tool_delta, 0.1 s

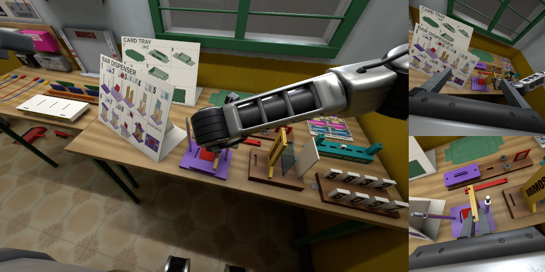R 48 363 311, 18 80 57, 95 0 -30, 10. L -278 83 238, 50 50 71, 87 -24 -44, 110. Base. Camera 529, 0 75 66, 100 0 0

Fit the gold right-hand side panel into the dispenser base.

R498500503500500500490 L500500500
